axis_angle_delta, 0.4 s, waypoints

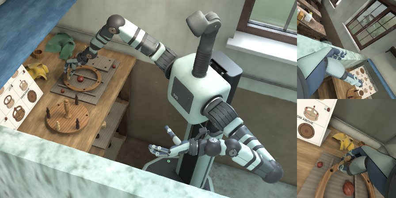R 419 -606 104, 33 11 -94, 37 -93 2, 10, tips 13 29 104, 20 52 105, 5 52 105, -8 36 47. L 421 215 446, 34 -93 10, -92 -31 25, 81, tips 13 10 103, 18 -89 104, 3 -89 105, -11 -90 102. Base. Camera 1026 869 1553, -44 -54 -72, -83 55 9

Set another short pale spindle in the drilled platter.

right position: 9.5 9.7 -1.1; rotation: -0.02 0.03 1.00 27.1; gripper: 0.0; thumb: 0.2 1.6 -0.5; index: -0.2 -0.9 -0.3; middle: 0.0 -0.8 -0.3; ring: 0.0 0.0 0.0
left position: 0.1 0.0 0.0
base: 0.0 0.0 0.0
